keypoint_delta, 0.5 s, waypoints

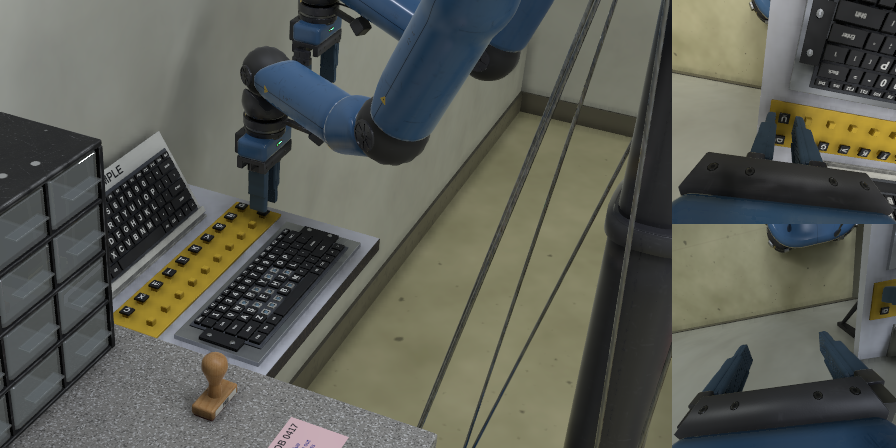R 5 806 1782, 0 100 0, -42 0 -91, 94. L -71 913 1567, 0 100 0, -42 0 -91, 25. Base. Camera 952, 3 52 85, 100 -5 0

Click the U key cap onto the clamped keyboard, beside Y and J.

R500500499 L500513499500500501500500501 B501500500
